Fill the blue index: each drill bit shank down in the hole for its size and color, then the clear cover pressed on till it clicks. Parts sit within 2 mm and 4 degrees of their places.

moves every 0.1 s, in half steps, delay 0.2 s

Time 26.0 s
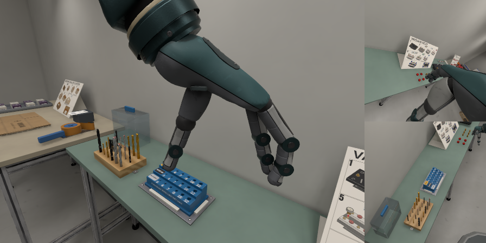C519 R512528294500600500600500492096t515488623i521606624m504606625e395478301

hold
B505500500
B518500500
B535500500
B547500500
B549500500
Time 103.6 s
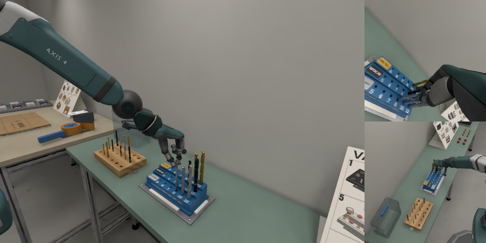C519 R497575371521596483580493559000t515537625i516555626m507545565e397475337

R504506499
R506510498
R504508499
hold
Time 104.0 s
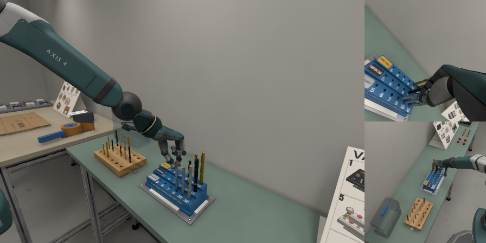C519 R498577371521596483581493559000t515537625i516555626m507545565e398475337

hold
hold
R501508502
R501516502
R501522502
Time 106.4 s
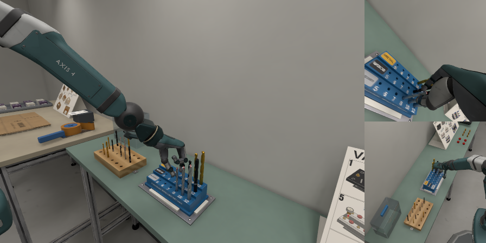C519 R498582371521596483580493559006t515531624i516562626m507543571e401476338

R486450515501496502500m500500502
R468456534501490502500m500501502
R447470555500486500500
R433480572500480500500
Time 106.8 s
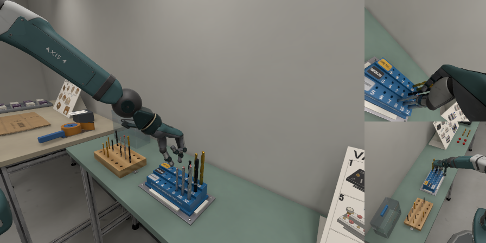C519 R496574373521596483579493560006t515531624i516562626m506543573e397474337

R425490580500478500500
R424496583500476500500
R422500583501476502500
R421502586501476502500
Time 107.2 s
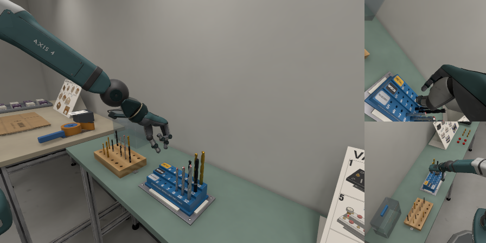C519 R482570387524596486570493571007t515531624i516562626m506544574e388472337

R419504586501474502500
R419504586500474500500
R419502588500474500500
R419504588501474502500
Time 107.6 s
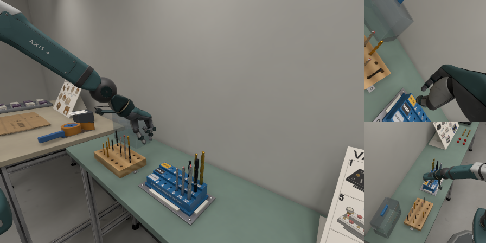C519 R465570406526596491554493584007t515531624i516562626m506544574e382471339

R419504586501474502500
R419504586502476501500
R417504587502474501500
R419504586500474500500
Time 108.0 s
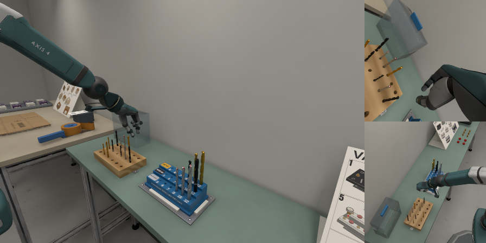C519 R451571420527596495540494591007t515531624i516562626m506544574e380471341

R419504586500474500500
R419508586502476501500
R420514584502478501500
R423520579501480502500
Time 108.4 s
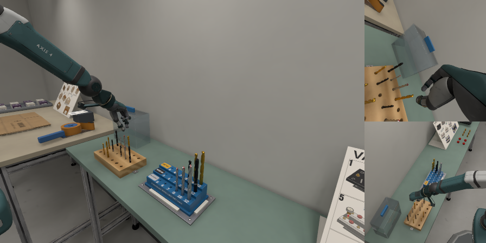C519 R435571437527596500523494597007t515531624i516562626m506544574e380472346

R436526565500482500500
R453536547502488499500
R470544527502494501500
R485548513
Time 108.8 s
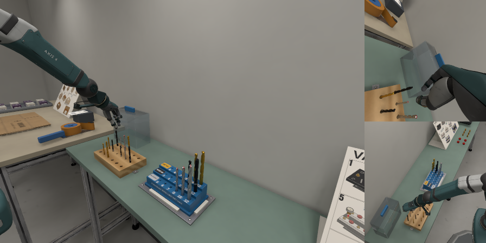C519 R421577452527596504509493599007t515531624i516562626m506544574e380475356

R493542504500498500500
R496530501
R498518501
hold
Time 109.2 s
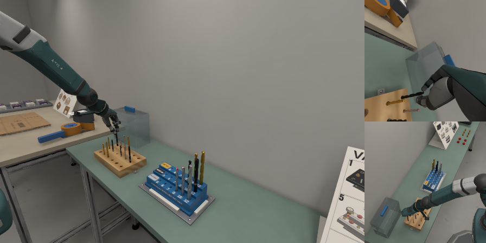C519 R419585454527596504508493599007t515531624i516562626m506544574e381477361

hold
hold
Rt500505500i500495500
hold
Rt500505500i500494500
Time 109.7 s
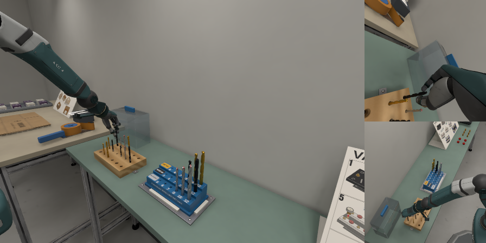C519 R419586454527596505508493599006t515532624i516562626m506544574e382477362

Rt500505500i501494500
Ri501494500
Rt501502499i501496499
Rt501506498i501493497m500500497
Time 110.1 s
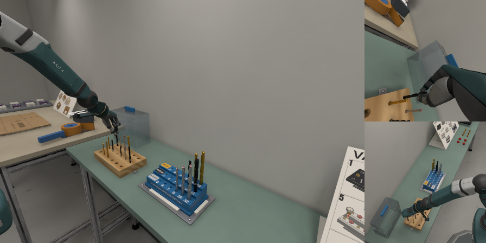C519 R419586454527596505508493599000t515537625i516557626m506544574e382477362

Rt501506497i501493496
Rt501508497i501497497m500500497
Rm500500497
R500498500i501495498m500500497
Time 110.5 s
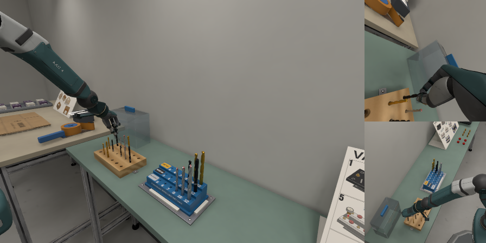C519 R419586454527596505508493599000t515536624i516554626m506544571e382477362

R500494500
R500488500t500505499m500500497
R500482500
R500472500m500500497
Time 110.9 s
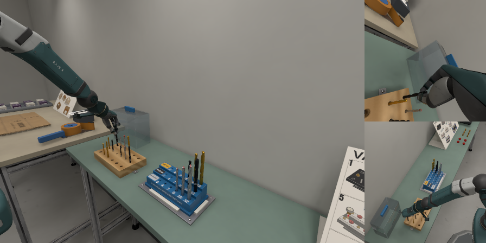C519 R419586454527596504508493599000t515538624i516556626m506544568e382477362

R500456500
R503436497
R507414494500502500500
R518404484500506500500
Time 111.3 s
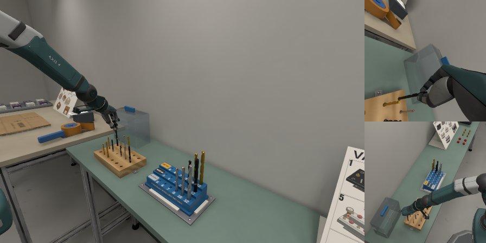C519 R419578454527596505508493599000t515537624i516556626m506544565e380476359

R535406469500510500500
R552420451500514500500
R569440438500520500500
R581462428498522501500
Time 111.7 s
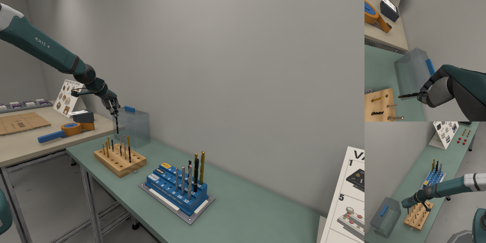C519 R424559449527596504513493599000t515537624i516556626m506544565e377472348

R586482423498524501500
R587496420500524500500
R591502419500526500500
R593506419499526498500
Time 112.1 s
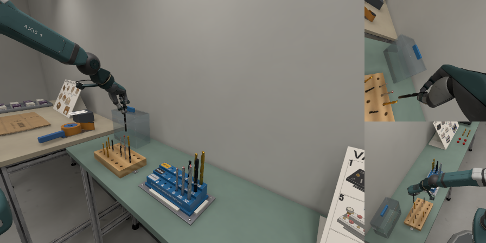C519 R440552435526596499529493596000t515537624i516556626m506544565e375470339

R590508417498526499500
R590508417498526499500
R590508417498526501500t502505498
R592508417499526498500
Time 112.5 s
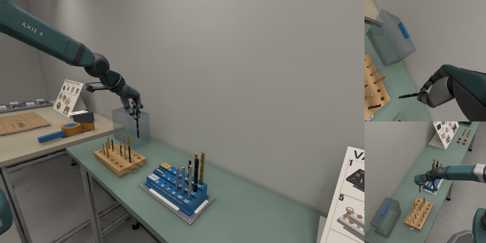C519 R457553419526596495546493589000t515537624i516556626m506544565e376470337

R592508417499526498500
R590508415499524498500
R590510415498524499500
R590512415498524499500
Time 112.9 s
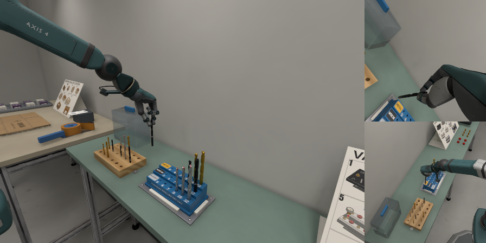C519 R475554403524596490561493579000t516537624i516556626m506544565e380470337

R590520415500524500500
R583530422499522498500
R575542430499518498500
R559550445499514498500
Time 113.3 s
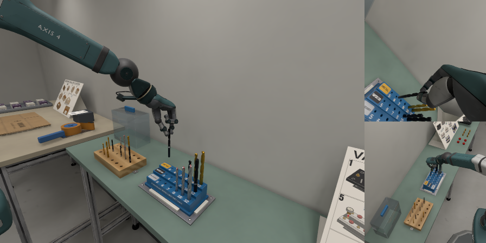C519 R493557387522597486573493567000t516537624i516556626m506544565e388472337

R537554462
R517546480499504498500
R506534492
R501520496
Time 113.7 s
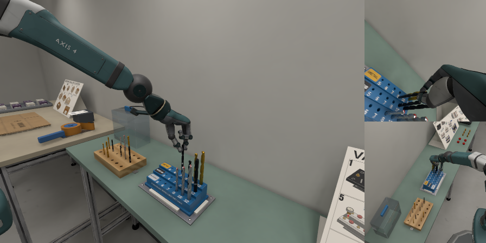C519 R503567378521596484579493561000t516537624i516556626m506544565e398475339

R501510498
hold
Rt500505499
R500498500
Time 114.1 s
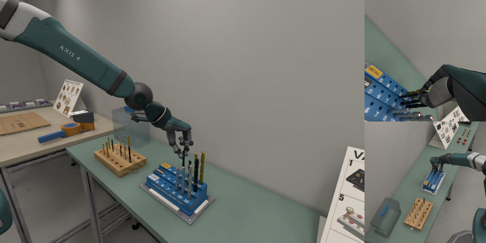C519 R503571377521596484579493561000t516537624i516556626m506544565e400476339

hold
hold
R496500495
R495500491
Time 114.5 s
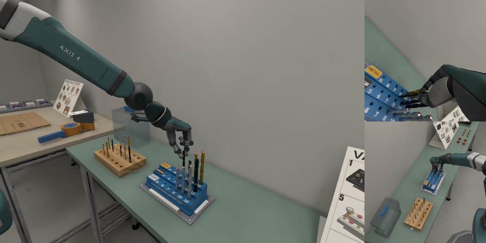C519 R503571377522596484579493561000t516537624i516556625m506544565e400476339

R496498493
hold
hold
hold
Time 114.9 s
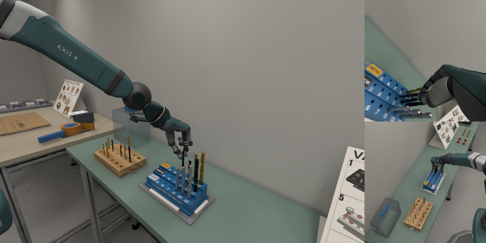C519 R503571376522596484579492561000t516537624i516556625m506544565e400476339

R493508498
R489516497
R495518497
R504514499
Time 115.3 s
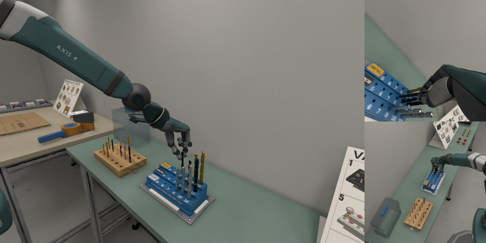C519 R502572376522596483579493561000t516537624i516556625m506544565e399476339

R508512500
R506510500500500500500
hold
hold
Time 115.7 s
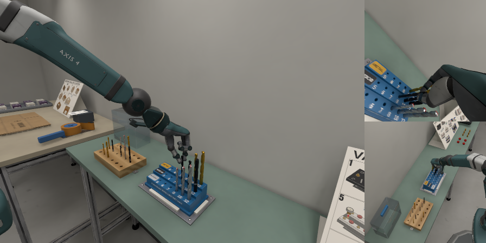C519 R502575376522596483579493561000t516537624i516556625m506544565e401476339

hold
R501502504
R504506505
R504510505
R501512502
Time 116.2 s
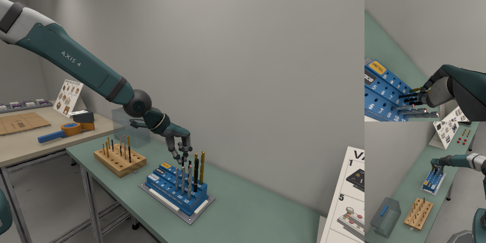C519 R503576376522596483579493561000t516537624i516556625m506544565e402477339

R501516502
R501520504
R501520504
R501514502
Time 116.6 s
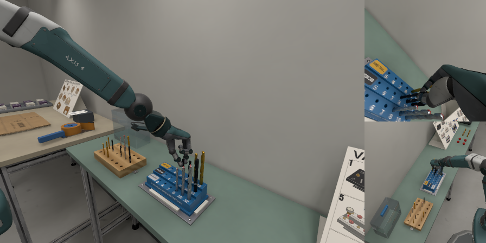C519 R503579377522596484579493561000t516537624i516556625m506544565e403478340

R500506500500500500500
hold
hold
hold
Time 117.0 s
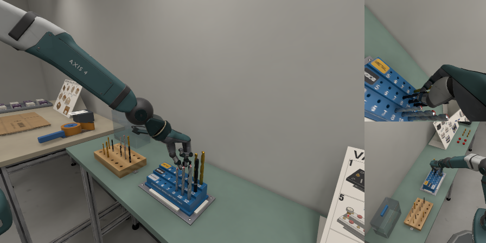C519 R503581377521596484579493561000t516537624i516556625m506544565e405479341

R500500500t499503499i500497499
Rt500501500i500499500
Rt500498500i500502500
Rt501495500i500504500
hold
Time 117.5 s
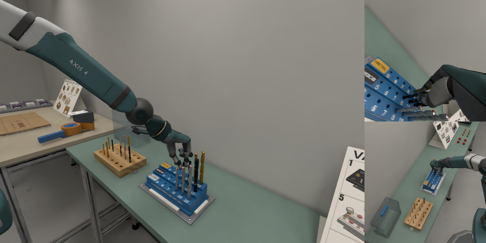C519 R503581377521596484579493561000t515536624i516557626m506544565e405479341

Rt500498500i499504500m500500501
Rm500501503
Rt499500500m500500504
R500494500m500500504
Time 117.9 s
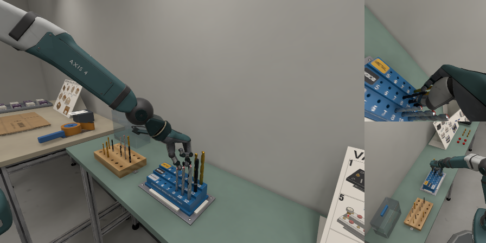C519 R503581377521596484579493561005t516532624i516560626m506544566e405479341

R500480500m500501503
R498464501t500499500m500500502
R495450504m500500502
R480450518500496500500m500500502
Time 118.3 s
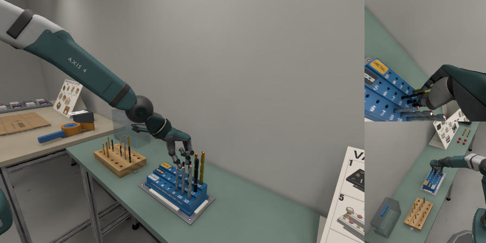C519 R503579377521596484579493561005t515533624i515562626m506545570e404478341

R459460539500490500500m500500502
R436474560498484501500
R421486573498480501500m500499501
R415496579500478500500m500499501
